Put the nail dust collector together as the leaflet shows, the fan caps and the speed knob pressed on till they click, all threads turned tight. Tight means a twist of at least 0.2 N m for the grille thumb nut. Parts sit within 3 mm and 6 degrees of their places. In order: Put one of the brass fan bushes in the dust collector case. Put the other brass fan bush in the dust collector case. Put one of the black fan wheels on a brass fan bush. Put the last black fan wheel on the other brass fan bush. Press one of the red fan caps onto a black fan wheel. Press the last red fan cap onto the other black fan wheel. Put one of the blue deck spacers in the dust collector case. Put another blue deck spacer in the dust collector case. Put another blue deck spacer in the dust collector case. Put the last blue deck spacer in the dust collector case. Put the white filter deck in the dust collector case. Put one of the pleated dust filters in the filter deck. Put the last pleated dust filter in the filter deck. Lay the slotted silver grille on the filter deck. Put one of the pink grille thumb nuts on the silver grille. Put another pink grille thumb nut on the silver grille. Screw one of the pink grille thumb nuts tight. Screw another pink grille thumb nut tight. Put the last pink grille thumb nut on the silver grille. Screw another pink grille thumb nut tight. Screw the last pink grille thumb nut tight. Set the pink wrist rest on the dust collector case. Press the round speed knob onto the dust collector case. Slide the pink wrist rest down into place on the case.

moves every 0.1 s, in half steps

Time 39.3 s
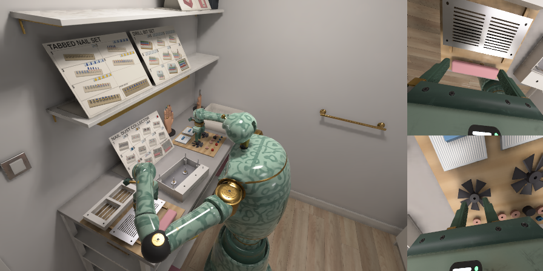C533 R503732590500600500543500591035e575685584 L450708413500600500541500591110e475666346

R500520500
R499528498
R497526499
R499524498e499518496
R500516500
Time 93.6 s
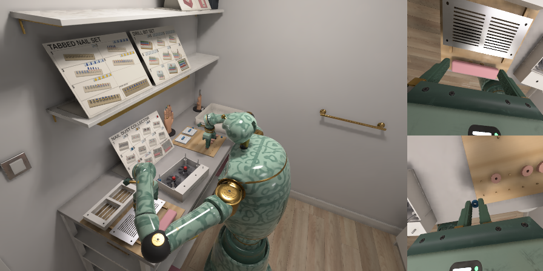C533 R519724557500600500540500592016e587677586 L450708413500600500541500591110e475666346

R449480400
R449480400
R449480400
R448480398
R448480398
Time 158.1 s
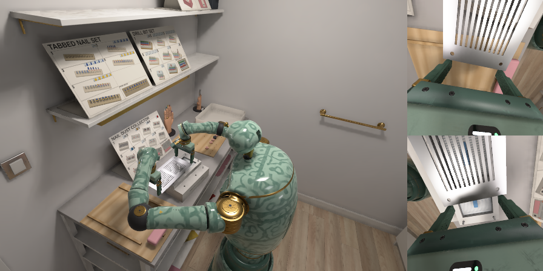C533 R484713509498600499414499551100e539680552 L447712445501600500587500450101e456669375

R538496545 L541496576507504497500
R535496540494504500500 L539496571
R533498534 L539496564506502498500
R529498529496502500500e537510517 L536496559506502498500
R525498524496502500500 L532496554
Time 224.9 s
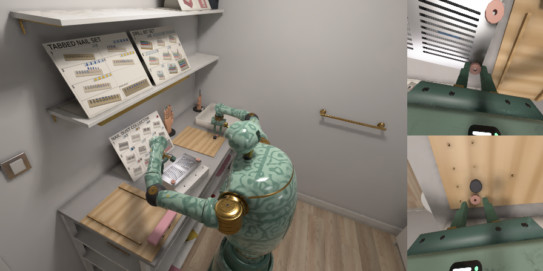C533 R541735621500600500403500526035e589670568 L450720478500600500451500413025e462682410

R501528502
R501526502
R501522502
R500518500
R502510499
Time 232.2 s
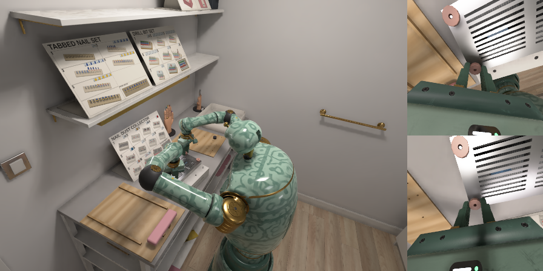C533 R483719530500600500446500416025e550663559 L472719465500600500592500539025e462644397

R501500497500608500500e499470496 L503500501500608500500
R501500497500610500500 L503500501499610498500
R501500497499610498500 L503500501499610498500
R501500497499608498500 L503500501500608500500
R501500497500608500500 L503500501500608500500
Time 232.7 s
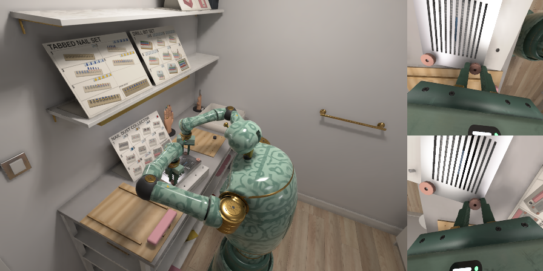C533 R484719530500600500401500510025e550656558 L472719465500600500577500436025e459655395

R499500498500610500500e498464490 L503498501500610500500
R499500498498608501500 L503498501500608500500
R499500498498610501500 L503498501500610500500
R499500498500610500500 L503498503499612498500
R499500498500610500500 L503498503499610498500
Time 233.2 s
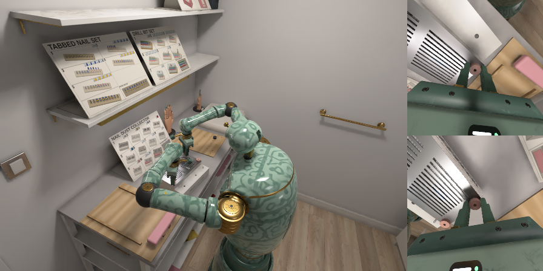C533 R484719530500600501455499589025e550648556 L472719465500600499488499401024e457665395

R499500498500610500500 L501498502500610500500
R499500498498610501500e497484493 L499498503502610499500
R499500498498610501500e499492496 L500498504502610499500
R499500498498610501500e499496498 L501498504502602499500
R499500498498610501500e497500499 L502498506502564499500
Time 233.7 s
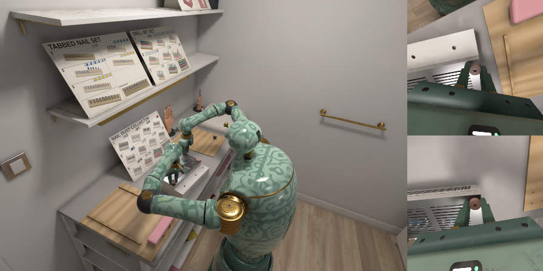C533 R484719530500600500543500590025e549643554 L472719464500600499416500446023e457675396

R499500498500602500500e498504501 L502498506502526499500
R499500498498566501500
hold
hold
hold
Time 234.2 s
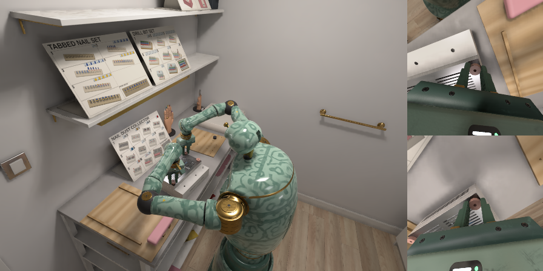C533 R484719530500600500581500559025e549644554 L472719464500600499410500456023e458676396

R500500500500458500510 L502498506503456501511
R500500500500414500500 L502498506503414501500e497476497
R500500500500396500500 L501498504503394501500
R500498500498396501500 L499500498500394500500
R500496500500396500500 L499498496500396500500
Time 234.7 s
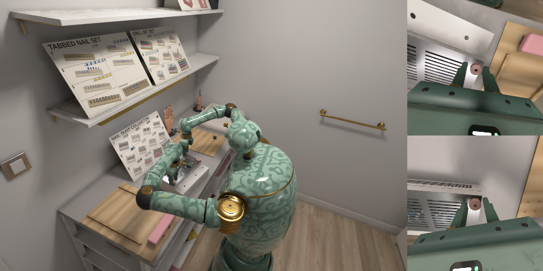C533 R483719530500600500516500599035e549650556 L472719465500600500468500405034e457670396

R500498500501396502500 L502498499502396499500
R502500499501396502500 L502498499503394501500
R502500499500398500500 L500500500500396500500
R502500499500398500500 L500498500500396500500
R500500500500396500500e501518504 L502498499500394500500
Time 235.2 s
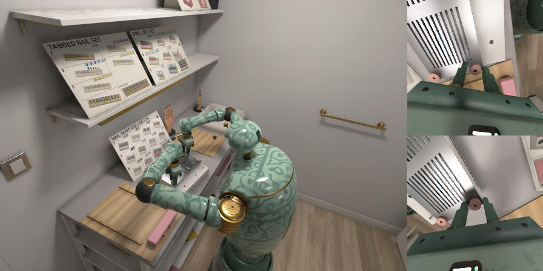C533 R483720530500600500429500570035e550657558 L472719465500600500560500420034e458659395

R500500500500396500500 L501498497500394500500
R502498499501398502500 L501498497502394499500
R502500499501396502500 L500500500503394501500
R500498500500396500500 L502498499500396500500
R500498500502396499500 L502498499500394500500
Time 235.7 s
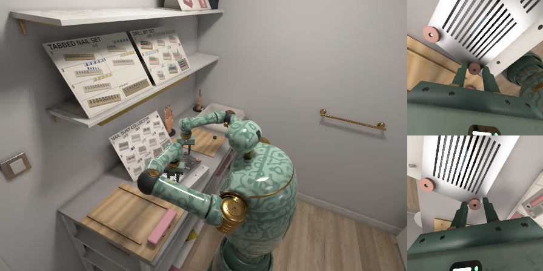C533 R483719530500600500402500482035e550663559 L472719465500600500600500505034e460649396

R502500499501396502500 L499498498500394500500
R501500497501398502500 L499498498503396501500
R502498499500398500500 L502498499503396501500
R500498500500396500500 L502498499500396500500
R500500500500402500500 L502498499500402500500
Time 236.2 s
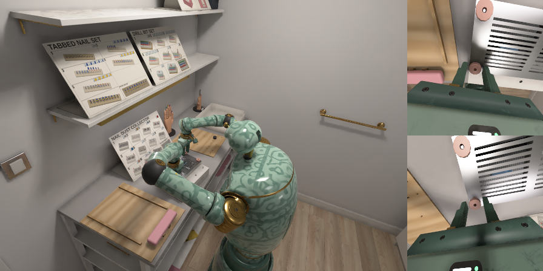C533 R483719530500600500457500410035e550670559 L472719465500600500553500585034e465638399

R502500499501424502500 L500498500500422500500
R501498497501458502485 L499500498502458499486
R500498500500520500500 L502500499500522500500
R500500500500576500500 L502498499500578500500
R500500500500604500500 L502498499500604500500
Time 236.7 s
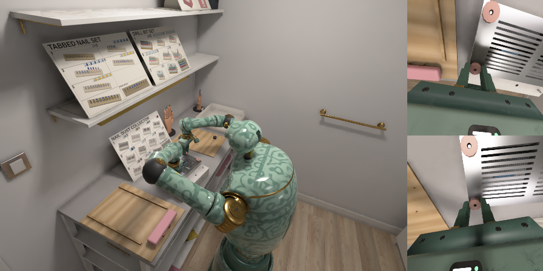C533 R484719530500600500450500414025e550671559 L472719465500600500560500580023e465638399

R500500500500610500500 L502498499500610500500
R500500500500610500500 L502498499499612498500
R500500500500610500500 L503498501499612498500
R500500500500610500500 L503498501498612501500
R500500500500608500500 L503498501500610500500
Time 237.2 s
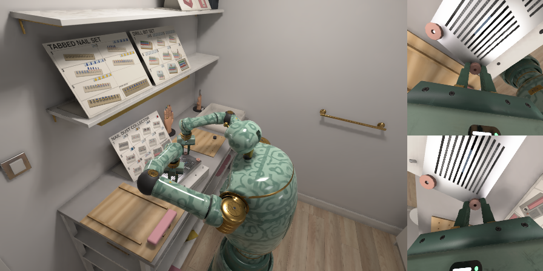C533 R484719530500600500400500495025e550664559 L472719465500600500600500491023e460649396

R500500500500608500500e499468496 L503498501499608498500
R500500500500610500500 L503498501499610498500
R500500500500610500500 L503498501499610498500
R500500500500610500500 L503498501500610500500
R500500500500608500500 L503498501500608500500
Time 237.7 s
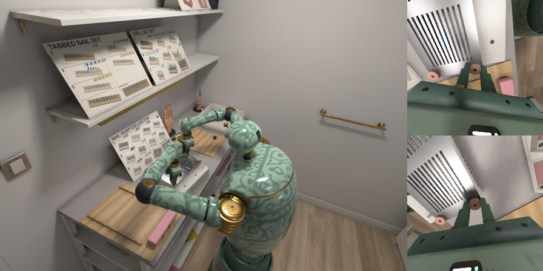C533 R484719530500600501441499581025e550657558 L472719465500600500546500411023e458660395

R500500500498608501500 L504498500500608500500
R500500500498608501500 L504498500499608498500
R500500500500608500500e496466489 L504498500499610498500
R500500500500608500500 L504498500500610500500
R500500500500610500500 L504498500500612500500
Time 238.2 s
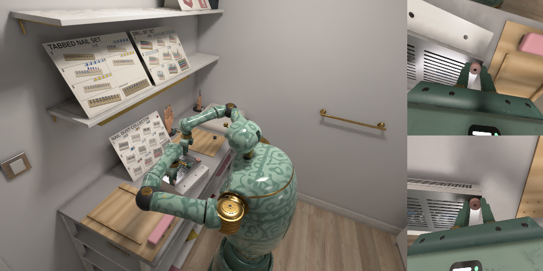C533 R484719530500600500534500594025e550649556 L472719465500600500450500413023e457670395

R500500500500610500500 L505498502499610498500
R500500500500604500500 L504498500499602498500
R500500500500566500500 L504498500500564500500
L504498500500526500500
hold
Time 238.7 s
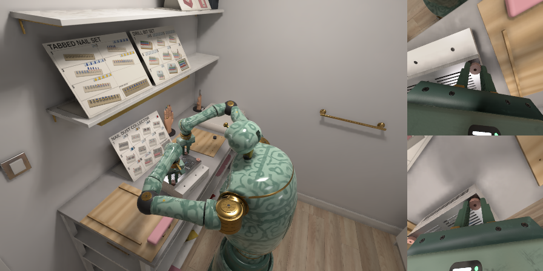C533 R484719530501600500580499560025e549644554 L472719465500600500410500456023e458677396

hold
L502498499500500500500
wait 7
R500500500500494500510 L502498499500492500511
R500500500500458500500 L502498499500456500500
R502500499500420500500 L503498501500418500500
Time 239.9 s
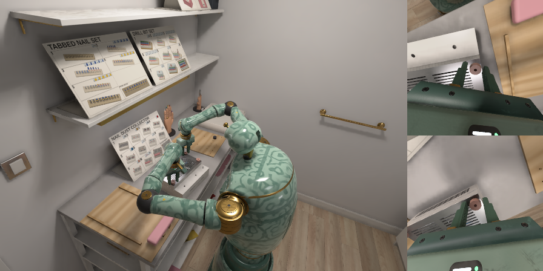C533 R483720530501600500573499569035e549645554 L472719465500600500416500445034e457675396

R502500499498400501500 L503498501502398499500
R502498499498396501500 L500498500502394499500
R500498500501396502500 L499500498500394500500
R500500500501398502500 L499500498500396500500
R501500497500396500500 L502498499500394500500
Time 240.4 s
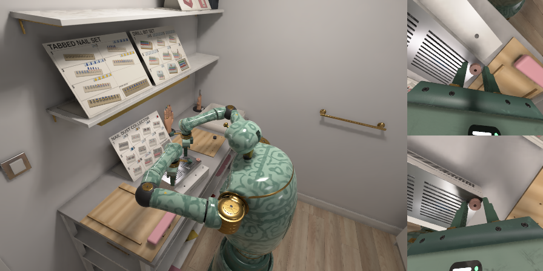C533 R483720530500600500478500598035e550654558 L472719465500600500507500400034e457665395

R501498497500398500500 L502498499502396499500
R500498500501398502500 L499498498500396500500
R500500500501396502500e501518504 L499498498500394500500
R502500499500396500500 L502498499500394500500
R502498499500398500500 L502498499501396502500
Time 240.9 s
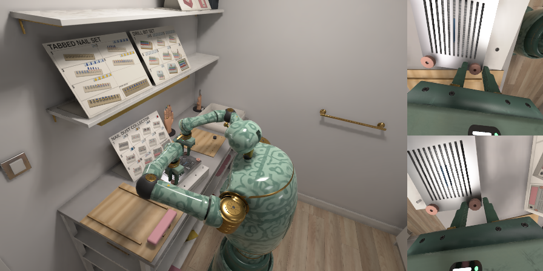C533 R483720530500600500408500539035e550660559 L472719465500600500586500449034e459654395

R502500499500396500500 L502500499501396502500
R500500500501396502500 L502500499502394499500
R500498500501396502500 L499498498502394499500
R502498499501398502500 L499498498500396500500
R502500499502398499500 L502498499500396500500
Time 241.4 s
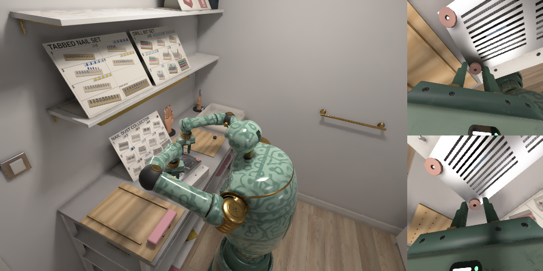C533 R484720530500600500415500447035e550667559 L472719465500600500591500542034e462644397

R500500500502396499500 L502498499501396502500
R500498500500396500500 L501498497503394501500
R502498499500400500500 L502498499502398499500
R502500499501424502500 L500498500500424500500
R501500497501458502486 L500500500500458500486
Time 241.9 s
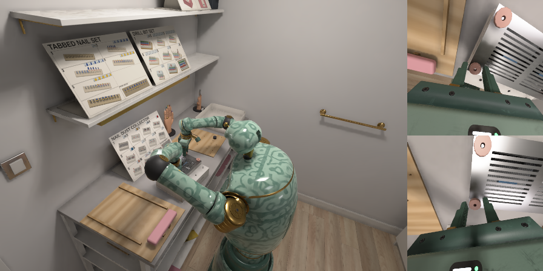C533 R483720530500600500480500402034e549673559 L472719465500600500530500595034e467634400

R500500500500522500500 L502500499500522500500
R500498500500576500500 L502498499500578500500
R500498500500604500500 L502498499499606498500
R500498500500608500500 L502498499499610498500
R502498499500608500500 L502498499500610500500
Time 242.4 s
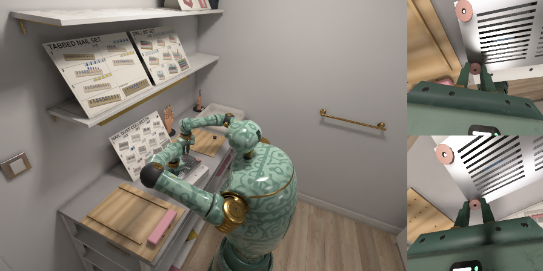C533 R483720530500600500420500440025e550669559 L472719465500600500587500550023e463642398

R500498500500608500500 L502498499500610500500
R499498498500608500500 L502498499499610498500
R499498498500608500500 L502498499497608499500
R499498498500606500500 L502498499500608500500
R499498498500606500500 L502498499500608500500
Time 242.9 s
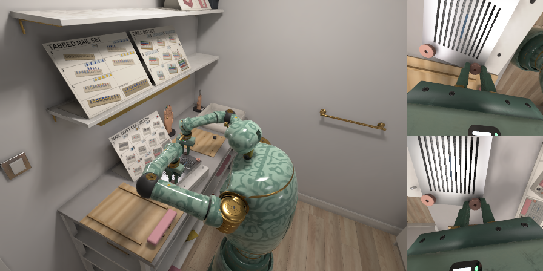C533 R484720530500600500406500534025e550662559 L472719465500600500588500453023e459653395

R499500498500606500500e498466494 L503498501500608500500
R499500498500608500500 L503498501500608500500
R499500498500608500500 L503498501499608498500
R499498498500608500500 L503498501499610498500
R499500498500606500500 L503498501500610500500
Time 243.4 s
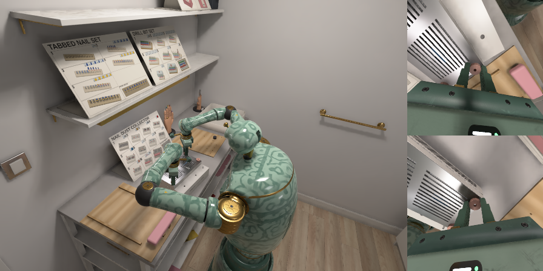C533 R484720530501600500477500597025e550654558 L472719465500600500507500400023e457663395

R499500498500608500500 L503498501500610500500
R499500498500606500500 L503498501499608498500
R499500498500608500500 L503498501499608498500
R499500498501608502500 L503498501500610500500
R499500498501598502500 L503498501500602500500
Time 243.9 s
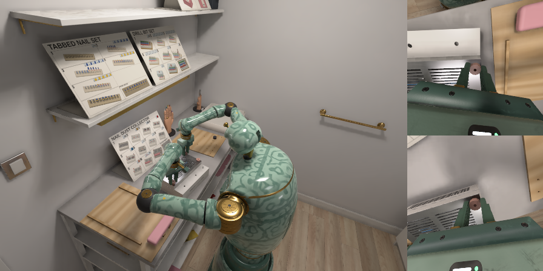C533 R484720530500600501568499574025e549647555 L472719465500600500420500440023e457674395

R500500500500562500500 L503498501500564500500
R500498500498524501500
hold
hold
R499498498501458502510e499506503 L503498501502458499511
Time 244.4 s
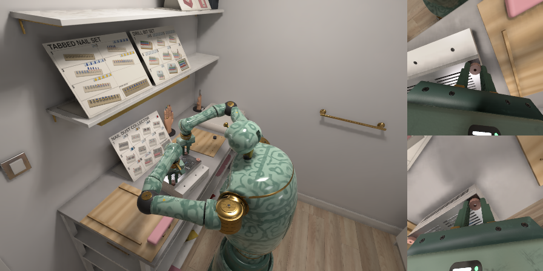C533 R484720530500600500579500562025e549645555 L472719465500600500412500453023e458676396

R499498498501416502500 L503498501502414499500
R499498498500396500500 L503498501500394500500
R503502501500396500500 L500500500500394500500e497466499
R502500499500396500500 L500498500502394499500
R502500499500396500500 L501498497502394499500
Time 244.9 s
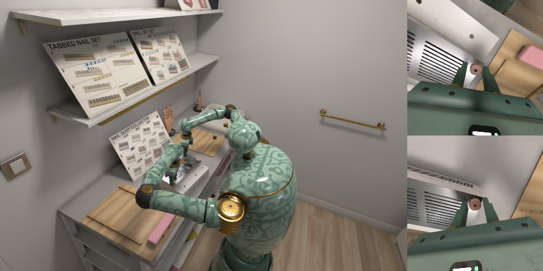C533 R483720530500600500497500600035e550652557 L472719465500600500487500401034e457668395

R500498500500396500500 L501498497500394500500
R500498500500396500500e500522504 L502500499500396500500
R500498500500396500500 L500498500500396500500
R502500499501396502500 L499498498500394500500
R502500499501396502500 L501498497500394500500
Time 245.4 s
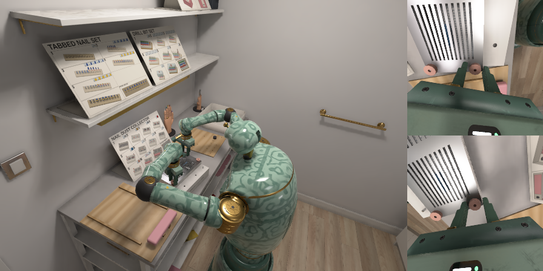C533 R483720530500600500417500555035e550659559 L472719465500600500575500433034e458657395

R502500499500398500500 L502498499500394500500
R500498500500396500500 L502498499501394502500
R500498500500398500500 L500500500503396501500
R502498499501398502500 L502498499502396499500
R501500497501396502500 L501498497500396500500
